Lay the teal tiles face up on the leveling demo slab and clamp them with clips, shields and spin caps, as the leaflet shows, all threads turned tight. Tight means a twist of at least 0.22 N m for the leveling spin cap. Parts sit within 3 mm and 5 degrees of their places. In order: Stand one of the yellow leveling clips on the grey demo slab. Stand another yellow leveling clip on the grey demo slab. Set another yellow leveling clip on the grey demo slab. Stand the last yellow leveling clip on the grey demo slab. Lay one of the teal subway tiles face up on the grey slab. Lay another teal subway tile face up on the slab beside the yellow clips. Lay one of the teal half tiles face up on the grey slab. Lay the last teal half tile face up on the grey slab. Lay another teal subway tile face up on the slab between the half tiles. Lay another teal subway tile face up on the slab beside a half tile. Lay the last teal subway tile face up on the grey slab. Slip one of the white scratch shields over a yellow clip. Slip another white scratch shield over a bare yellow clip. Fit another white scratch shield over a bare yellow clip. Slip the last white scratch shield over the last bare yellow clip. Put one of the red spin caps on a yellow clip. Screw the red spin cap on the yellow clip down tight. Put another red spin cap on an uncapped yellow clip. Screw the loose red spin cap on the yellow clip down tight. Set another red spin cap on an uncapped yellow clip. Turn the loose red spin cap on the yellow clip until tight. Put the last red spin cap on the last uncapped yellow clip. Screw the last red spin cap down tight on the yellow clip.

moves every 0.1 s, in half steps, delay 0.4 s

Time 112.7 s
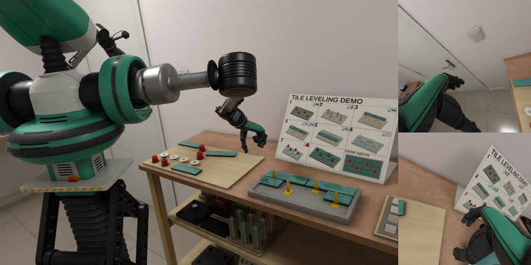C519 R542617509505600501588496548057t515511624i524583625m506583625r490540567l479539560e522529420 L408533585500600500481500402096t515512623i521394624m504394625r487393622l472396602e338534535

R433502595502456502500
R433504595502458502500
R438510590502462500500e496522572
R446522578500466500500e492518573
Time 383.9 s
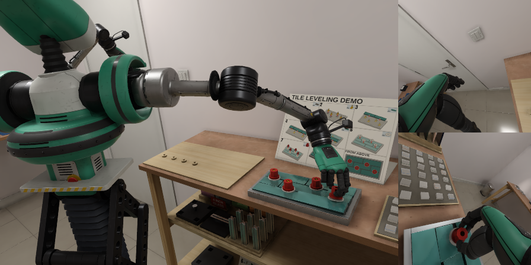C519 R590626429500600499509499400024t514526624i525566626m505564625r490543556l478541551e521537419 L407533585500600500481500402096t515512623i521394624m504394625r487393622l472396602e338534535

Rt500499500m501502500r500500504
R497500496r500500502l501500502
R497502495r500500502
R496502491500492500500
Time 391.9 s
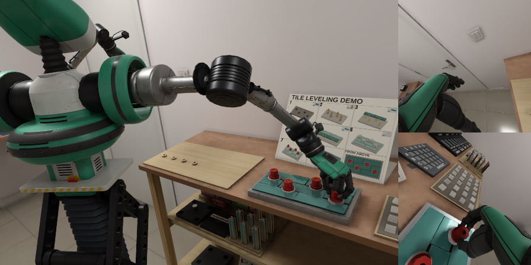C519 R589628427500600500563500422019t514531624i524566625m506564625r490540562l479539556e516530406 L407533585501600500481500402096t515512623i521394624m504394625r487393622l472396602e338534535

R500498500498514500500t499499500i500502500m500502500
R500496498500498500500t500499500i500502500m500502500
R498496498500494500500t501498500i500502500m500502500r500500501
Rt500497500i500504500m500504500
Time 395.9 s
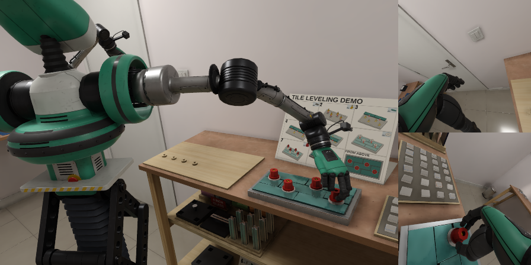C519 R589627427499600499524499403033t515523624i524571625m507571625r491540566l479539559e521533417 L408533585500600500481500402096t515512623i521394624m504394625r487393622l472396602e338534535

Rt501504499i500498500m500499500
R500502500500504500500t501512496i499495498m499496498r499501498l500500498
R500502502500536500500t502519494i498491497m499493497r500500497
R498502502500574500500t502520494i498489497m499492497l501500497
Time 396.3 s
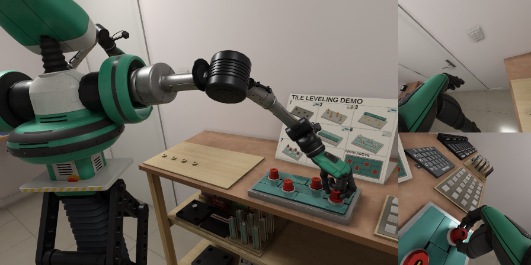C519 R589627427499600498579500439025t515526625i524567625m507566625r491540566l479539559e514527403 L407533585500600500481500402096t515512623i521394624m504394625r487393622l472396602e338534535

R498502502500598500500i498488496r500500497
R498502502498604500500i498487496m500493497r500500497l501501497
R498502502498606500500
R498504500498606500500t504517495i498489497m500494498r500500498l500500498
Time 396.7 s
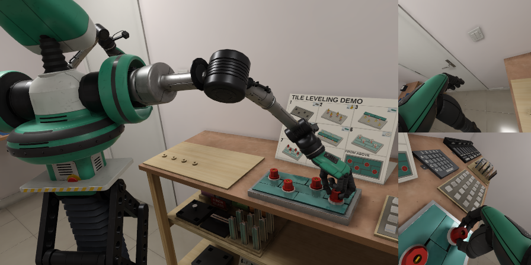C519 R589627427499600499578500437020t515530624i524566625m506563624r490540564l479539558e514527404 L407533585501600500481500402096t515512623i521394624m504394625r487393622l472396602e338534535

R500502502498580500500t502508498i499495499m500497499r500501500l500499500
R500500502500542500500t501500500i500501500m500501500r500500501l500499501
R500500498500512502500t500499500i500501500m500501500l500500502
R500498498500498502500t500498500i500502500m500502500
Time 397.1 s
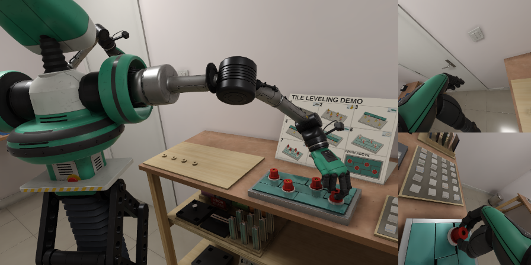C519 R589627427500600499519499402018t513530624i524565625m506562624r490540561l479540555e521533419 L407533585501600500481500402096t515512623i521394624m504394625r487393622l472396602e338534535

R500498498500494500500t500498500i500502500m500502500
Rt500497500i500504500m500504500
Rt501495500i500504500m500506501r500500502l500500501
Rt502495500m500506501l500500502
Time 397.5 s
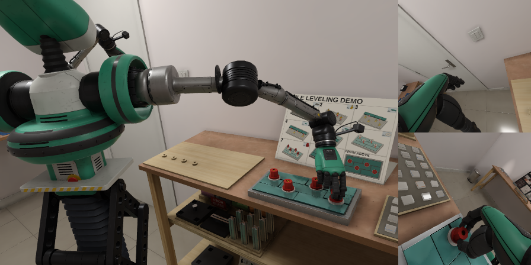C519 R589627428500600499482499402021t513529624i524567625m506563624r491540561l479539555e524536430 L408533585500600500481500402096t515512623i521394624m504394625r487393622l472396602e338534535

hold
R500500498500466500500r500500502l500500502
R502500498500418500500m501501500
R501498496500388500500r500500502
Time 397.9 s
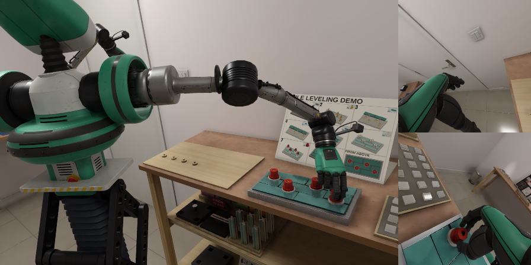C519 R589627427500600499484499401028t513525624i524570625m506567624r491540562l479539556e524536429 L407533585500600500481500402096t515512623i521394624m504394625r487393622l472396602e338534535

R500496498500378500500
R500496498502376500500
R502498500502376500500i500499500m500499500l501500501e456462423
R502500498502376500500t500504500i500496500m500496500
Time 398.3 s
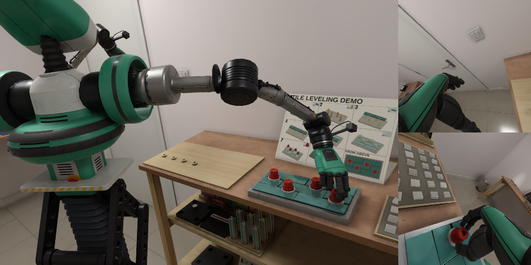C519 R589627427499600499510499400035t515522624i524572625m506571625r491540565l478539559e522533421 L408533585500600500481500402096t515512623i521394624m504394625r487393622l472396602e338534535

R502500498502378500500t500507500
R502498498502408500500t500504500i500495500m500496500
R502498498502450498500t500503500i500495500m500496500
R502500498502486498500t500503500m500496500
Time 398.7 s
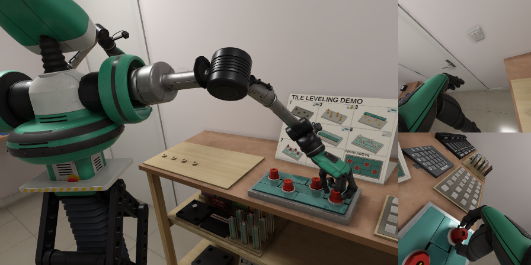C519 R589627427499600498582500442035t515522624i524572625m507571625r491540566l479539559e515525404 L407533585501600500481500402096t515512623i521394624m504394625r487393622l472396602e338534535

R500500498500504500500i499500500
R498502498500540500500t501505499i499498499l500500499
R496502501500584500500t501512497i499493498m499496498r499500498l500500497
R496502503500614500500t502519494i499488497m499492496r500500497
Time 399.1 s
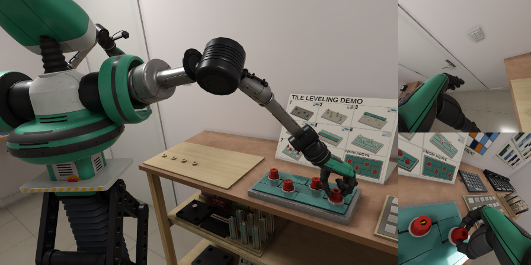C519 R590627427500600498600500503025t515527624i524567625m507566625r491540566l479539560e511520400 L407533585500600500481500402096t515512623i521394624m504394625r487393622l472396602e338534535

R497502505500624500500
R499502504498626500500t504518494i498487496m500492497r500500497l501500498
R499502506498626500500r500500497l501501498
R499502504498624502500l501500498
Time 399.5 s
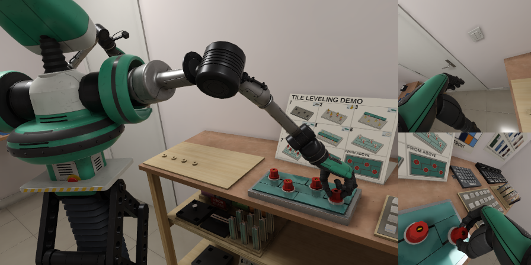C519 R589627426500600499597500476021t514529624i524566625m507564625r490540565l479539559e511523399 L407533585501600500481500402096t515512623i521394624m504394625r487393622l472396602e338534535

R498504502498624502500t504516495i498489497m500493498r500500498l500500498
R501502504498594502500t502508498i499495499m500497499r500500499l500499500
R501498504498550500500t500501500i500501500m500501500r500500501l500500501
R500498500500514500500t500499500i500501500m500502500
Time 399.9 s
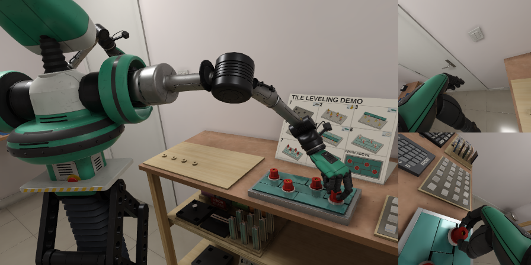C519 R589627427500600499545499411018t513530623i524565625m506562624r490540562l479540556e519530412 L407533585501600500481500402096t515512623i521394624m504394625r487393622l472396602e338534535

R500498498500498500500t500498500i500502500m500502500
R500498500500494500500t501498500i500502500m500502500
Rt501497500i500504500m500504500
R500498500t501495500i500504500m500506500r500500502l500500502
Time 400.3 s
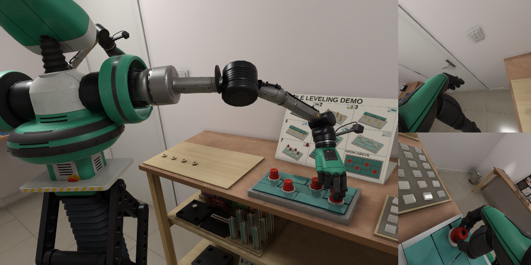C519 R589627428500600499483499401020t513529623i524565625m507563624r491540560l479539555e524536430 L408533585500600500481500402096t515512623i521394624m504394625r487393622l472396602e338534535

Rt501496501i499504500m500505501
Rt501497501m500504501
R500500498500470500500r500500502l500500502
R499500496500430500500t501499500
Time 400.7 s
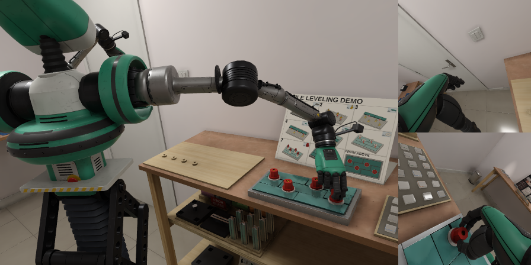C519 R589627428500600499484499401025t513527624i525568625m507566624r491540561l479540556e524536429 L407533585500600500481500402096t515512623i521394624m504394625r487393622l472396602e338534535

R499498494500402500500e472472400
R499498496502394500500r499501501
R500500498502392500500l500499501
R502498500502392500500
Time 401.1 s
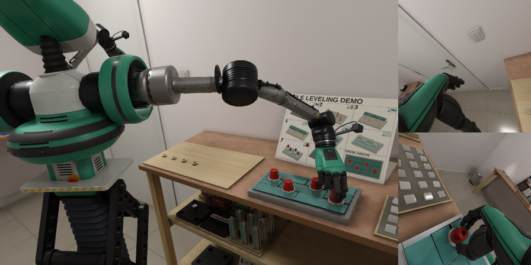C519 R589627428500600499491499400034t514522625i524572625m507571625r491540564l479540558e524535427 L408533585500600500481500402096t515512623i521394624m504394625r487393622l472396602e338534535

R502498500500392500500r500500501
R502500498502392500500t500501500i500499500m500499500
R500500498502392500500t500505500i500495500m500495500
R501500496502394500500
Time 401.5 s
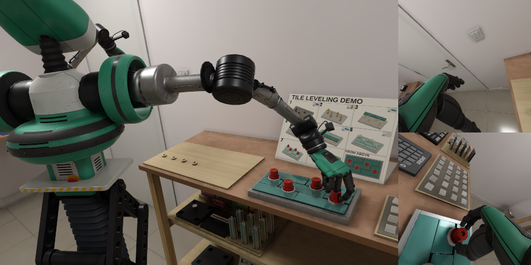C519 R589627427499600499559499419035t515522624i524572625m507572625r490540565l479539559e517529409 L407533585501600500481500402096t515512623i521394624m504394625r487393622l472396602e338534535

R502498498502420498500t500505500i500495500m500495500
R504498497502458498500t500504500i500495500m500495500
Rt500504500i500495500
R500500498500504500500t500504499i500498499m500498499
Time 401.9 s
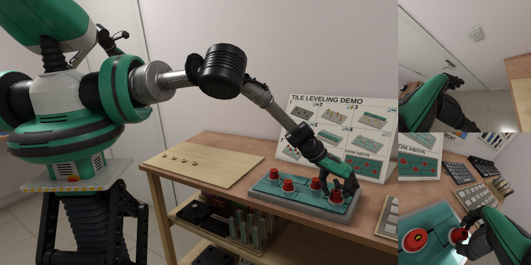C519 R589627427499600498598500482033t515523624i524571625m507570625r490540566l478539560e511522400 L408533585500600500481500402096t515512623i521394624m504394625r487393622l472396602e338534535

R498502498500536500500t501512497i499495498m499496498r500500497l501501498
R496504499500576500500t502520494i499491497m499493497
R496502501500600500500t503519494i498489497m499492497r500500497l501500497
R496502503500608500500t504519494i498488497m500491497r500500497l501500497
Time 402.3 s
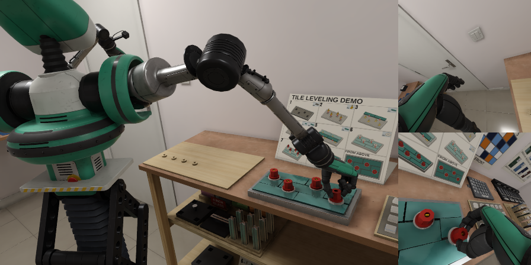C519 R590627427501600499598500519023t515527625i524566626m507564625r490540566l478539560e511518401 L408533585500600500481500402096t515512623i521394624m504394625r487393622l472396602e338534535

R498502502498608500500i498487496r500500497
R498502502498608502500r500500497l500500498
R499502504498608502500r500500497l500500498
R499502504498610502500
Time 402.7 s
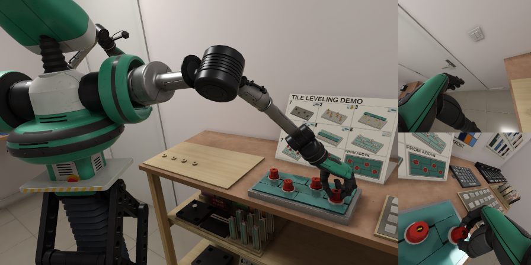C519 R589628426500600499597500476019t513531624i524566625m506563625r490540563l479539558e510525398 L407533585501600500481500402096t515512623i521394624m504394625r487393622l472396602e338534535

R498504502498610502500t504517494i498489497m500493497r500501497l500501498
R500504500498608502500t504515496i498490498m500494498
R500502502498580500500t502507498i499496499m500497499r500500499
R500500502498542500500t500501500i500501500m500501500r500499501l500499501
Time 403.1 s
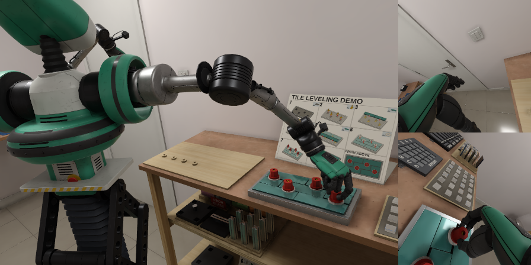C519 R589628427500600500554500416018t513530624i525565625m506562625r490540560l479539555e517530409 L407533585500600500481500402096t515512623i521394624m504394625r487393622l472396602e338534535

R500500500t500499500i500501500m500501500
R500498498500498500500t500499500i500502500m500502500
Rt500498500i500502500m500502500r500500501
Rt500497500i500504500m500504500
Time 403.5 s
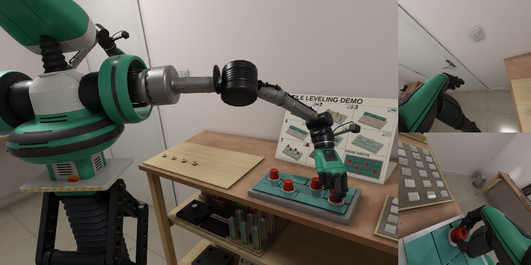C519 R589628428500600500488500401019t514530624i525565625m506562625r490541558l479540553e524536428 L407533585501600500481500402096t515512623i521394624m504394625r487393622l472396602e338534535

Rt501494500i500505500m500507500r500500503l501500502
Ri499503500r500501503l501499502
Rt502497500r500500503l500500502
R500500498500480500500r500500502l500500502
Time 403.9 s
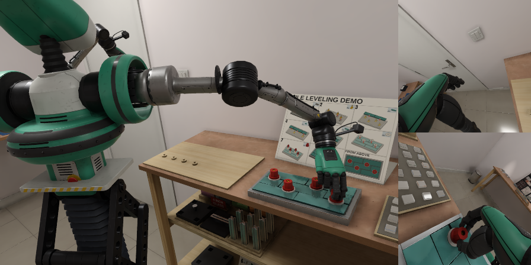C519 R589627427500600499484499401024t513527624i525567625m506564625r490540559l478539554e524536429 L407533585500600500481500402096t515512623i521394624m504394625r487393622l472396602e338534535

R502500498500444500500r500500502l500500502
R502498498500412500500r500500502
R502498498500400500500r500500502l500500502
R500498498502398500500
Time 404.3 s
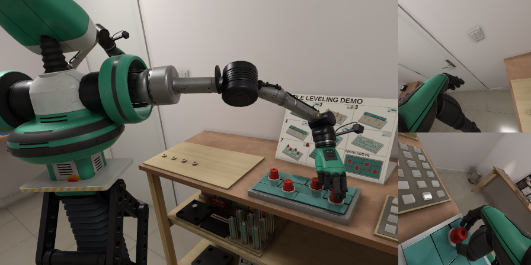C519 R589627428500600499484499401034t514522624i524571625m506571625r491540562l479539556e524536429 L408533585500600500481500402096t515512623i521394624m504394625r487393622l472396602e338534535

R500498498502398500500r499500502
R500498498502398500500l500500501
R502500498502400500500
R502500498502400500500t500504500i500495500m500496500
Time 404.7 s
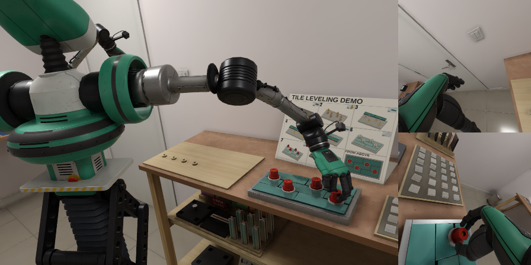C519 R589628427499600498535499406034t515522624i524571625m506571625r491540564l479539558e520532415 L408533585500600500481500402096t515512623i521394624m504394625r487393622l472396602e338534535

R502500498500398500500
R500500498500414498500i500495500
R502500498502448498500t500503500i500495500m500496500
R502500498t500503500m500496500
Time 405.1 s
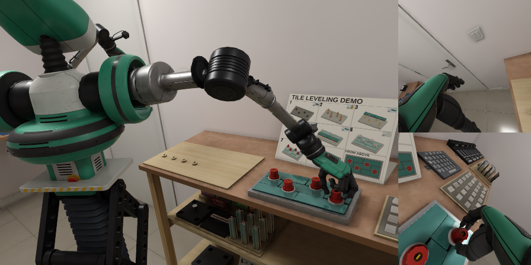C519 R589627427499600499588500452034t515522624i524571625m506571625r490540566l478539559e513525403 L407533585500600500481500402096t515512623i521394624m504394625r487393622l472396602e338534535

R502500498502500500500i500499500
R498500498500524500500t500505499i499496499m500499500r500501499
R496502499500560502500t501513496i499492497m500496498r500500497l501501498
R496502501500588500500t502520494i498488496m499493497l501501497
